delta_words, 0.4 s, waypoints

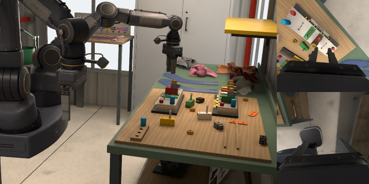R -170 358 1066, 0 100 0, -17 0 -99, 110. L 171 398 1825, 0 100 1, -42 -1 91, 33. Base. Camera 562, 1 27 96, 100 -4 0

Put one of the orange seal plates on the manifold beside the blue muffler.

R right 0 L away 1 tipaway 0 B518516606
